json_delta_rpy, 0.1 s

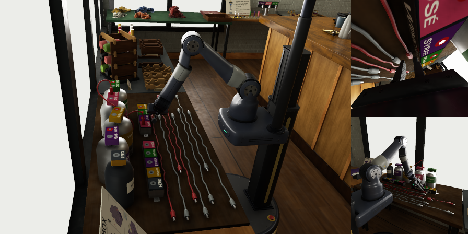R 510 -216 45, 12 -71 -69, 99 1 16, 22. Base. Camera 698 1295 891, -18 -85 -49, -98 17 6

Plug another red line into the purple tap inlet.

{"arm": {"position": {"x": 0.1, "y": -5.6, "z": -6.3}}}
